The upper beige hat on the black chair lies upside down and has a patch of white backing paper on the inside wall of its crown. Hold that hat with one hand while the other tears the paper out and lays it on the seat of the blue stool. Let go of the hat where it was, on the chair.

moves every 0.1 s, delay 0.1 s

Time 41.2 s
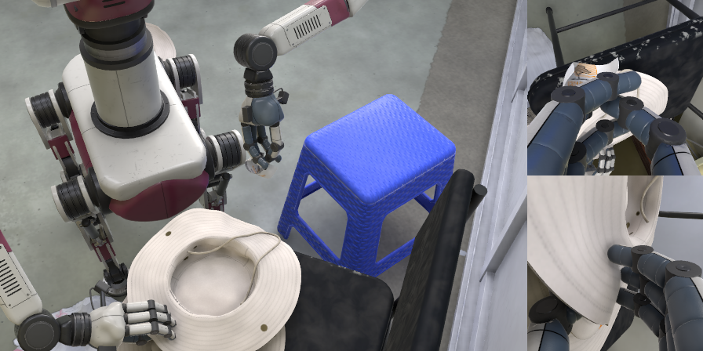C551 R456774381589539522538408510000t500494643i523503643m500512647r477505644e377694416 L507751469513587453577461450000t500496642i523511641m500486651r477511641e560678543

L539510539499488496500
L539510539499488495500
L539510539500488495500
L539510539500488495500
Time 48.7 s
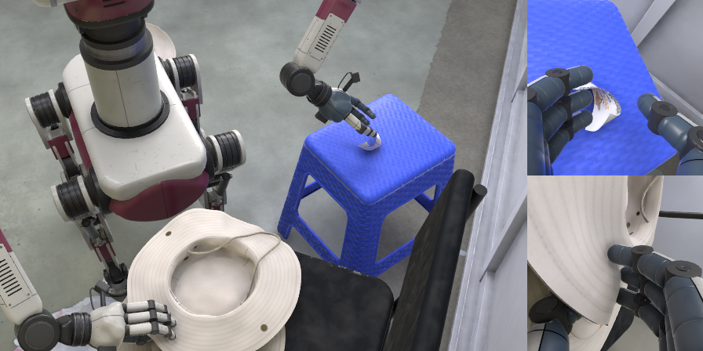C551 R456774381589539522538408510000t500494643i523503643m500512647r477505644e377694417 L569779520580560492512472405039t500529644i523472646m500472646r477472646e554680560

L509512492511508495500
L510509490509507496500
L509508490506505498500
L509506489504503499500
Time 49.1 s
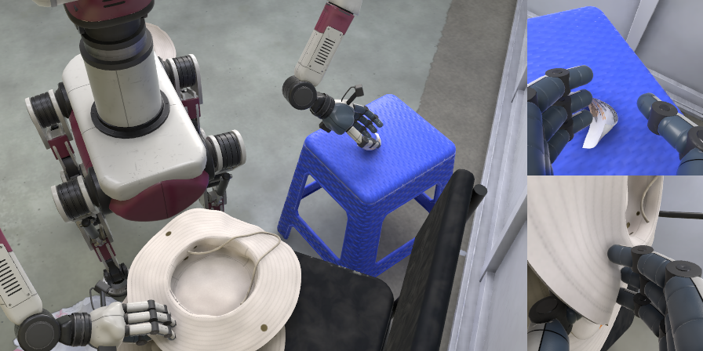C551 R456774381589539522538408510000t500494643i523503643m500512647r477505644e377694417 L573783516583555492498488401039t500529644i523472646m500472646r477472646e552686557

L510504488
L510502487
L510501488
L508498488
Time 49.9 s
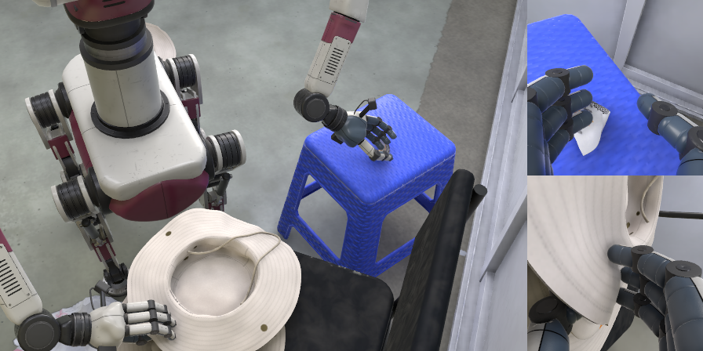C551 R456774381589539522538408510000t500494643i523503643m500512647r477505644e377694417 L580783507583555492496491400039t500529644i523472646m500472646r477472646e553686552

L490475499
L483475502e504489509
L476475504
L471476506
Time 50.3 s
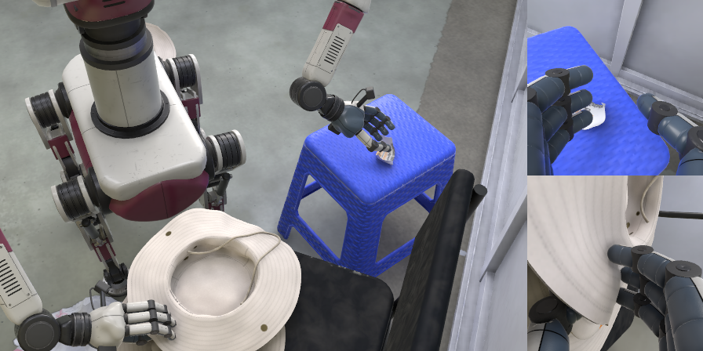C551 R456774381589539522538408510000t500494643i523503643m500512647r477505644e377694417 L576773506583555492496491400039t500529644i523472646m500472646r477472646e556681555

L470477507500500499500
L473480507
L478484505
L487491503
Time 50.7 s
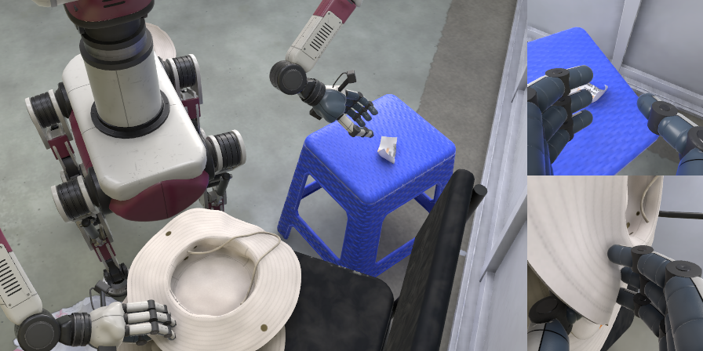C551 R456774381589539522538408510000t500494643i523503643m500512647r477505644e377694417 L564763509583555491495491400039t500529644i523472646m500472646r477472646e556679557

hold
hold
hold
Rt500515492i500499500m500487495r500494498
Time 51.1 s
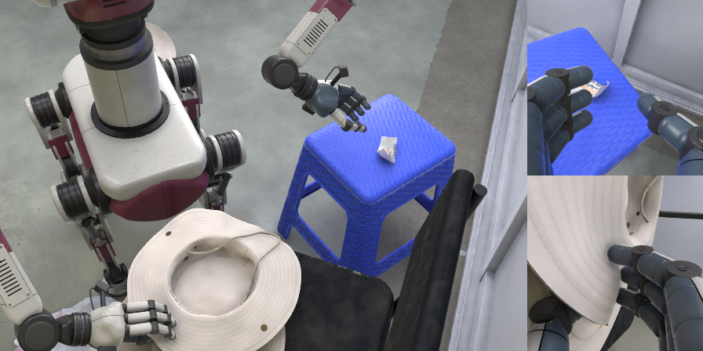C551 R456774381589539522538408510000t500494643i523503643m500512647r477505644e377694417 L561761510583554492496491400039t500529644i523472646m500472646r477472646e556679557

Rt500502497i500508501m500497497r500504500
Rt500486501i500517503m500508499r500515502
Rt500481502i500519503m500512500r500517502
Rt500479503i500517503m500514501r500517502
Rt500487502i500509502m500508501r500509501
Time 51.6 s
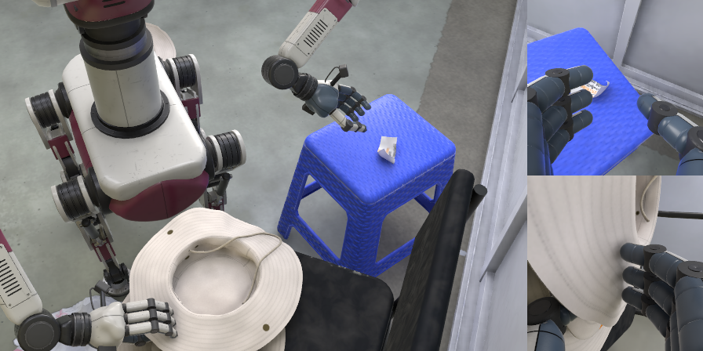C551 R456774381589539522538408510013t500486643i523516646m500517646r477516646e377694417 L561761510583554492496491400039t500529644i523472646m500472646r477472646e556679557

Rt500494501i500503500m500503500r500504500
Rt500499500
hold
hold
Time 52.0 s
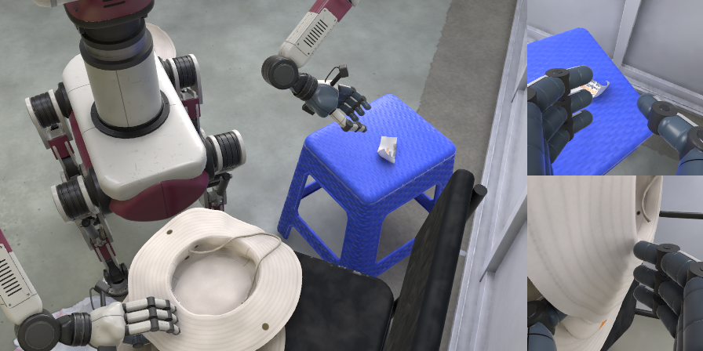C551 R456774381589539522538408510033t500474645i523524647m500524647r477524647e377694417 L561761510583554492496491400039t500529644i523472646m500472646r477472646e556679557

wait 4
R497500499
R491501498
R485502496t500498500i500501500m500502500r500501500
R480502495
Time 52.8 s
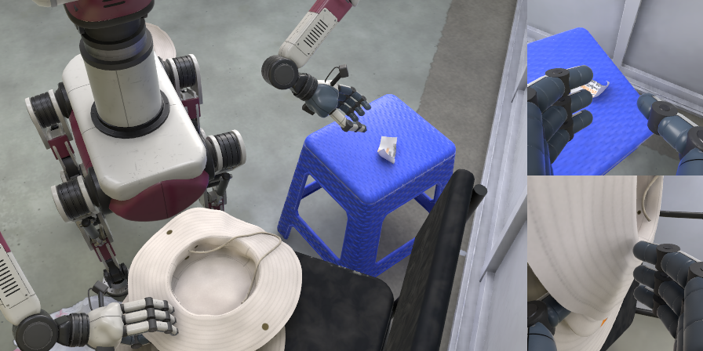C551 R454774381589539522538408510032t500474645i523524646m500524647r477524647e376694416 L561761510583554492496491400039t500529644i523472646m500472646r477472646e556679557

R477501494t500497500i500502500m500502500r500502500
R475500494t500498500i500502500r500502500
R474497494500501500500t500493500i500507500m500507500r500507500
R472493494
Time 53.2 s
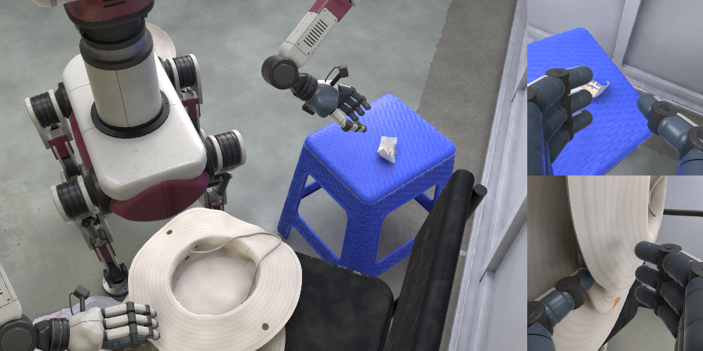C551 R445775378589539522538408510036t500472645i523526647m500526647r477526647e373694417 L561761510583554492496491400039t500529644i523472646m500472646r477472646e556679557

R471488493500501500500t500493500i500507500m500507500r500507500
R472485493501501500500t500490500i500509500m500509500r500510500
R474484493501502500500t500493500i500507500m500506500r500507500
R477486495t500491500i500509500m500509500r500509500
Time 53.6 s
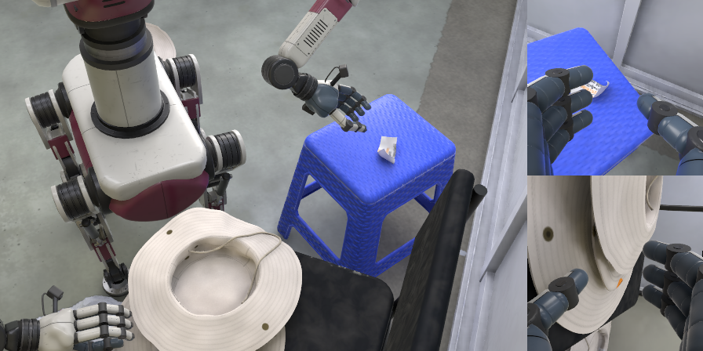C551 R434770375590539521538408509051t500465645i523534647m500534647r477534647e361690414 L561761510583554491496491400039t500529644i523472646m500472646r477472646e556679557

R484490497
Rt500495500
hold
R500500500
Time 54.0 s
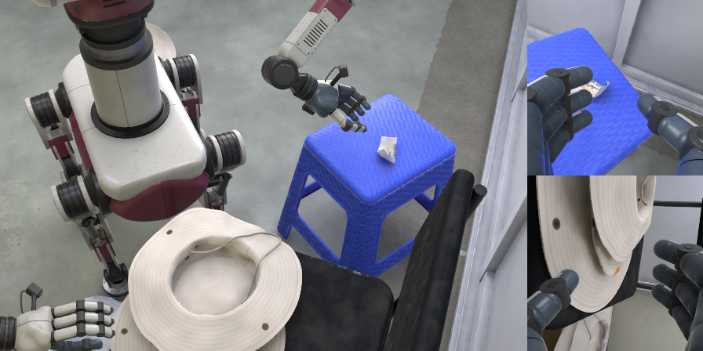C551 R427766374590539519538408508067t500457645i523542647m500542647r477542647e353686413 L561761510584554492496491400039t500529644i523472646m500472646r477472646e556679557

hold
hold
hold
hold
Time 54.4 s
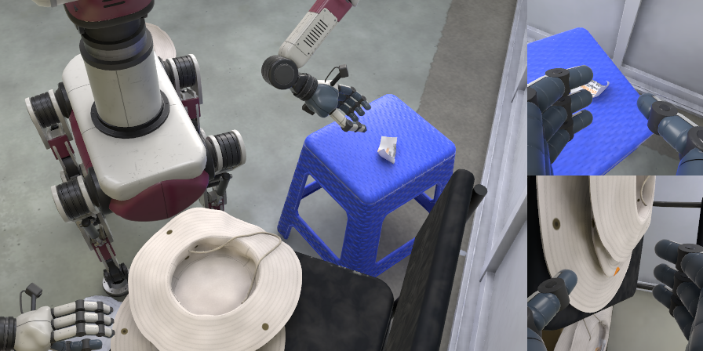C551 R427766374590539520538408508069t500456645i523542647m500543647r477543647e353686413 L560761509583554492496491400039t500529644i523472646m500472646r477472646e556679557

hold
hold
hold
hold
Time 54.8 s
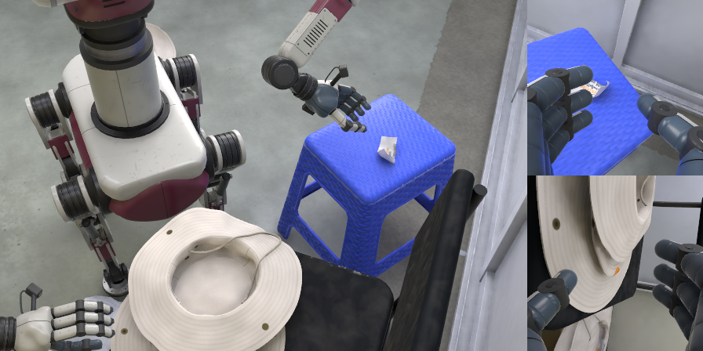C551 R427766374590539520538408508069t500456645i523542647m500543647r477543647e353686413 L561761509583554492496491400039t500529644i523472646m500472646r477472646e556679557

done
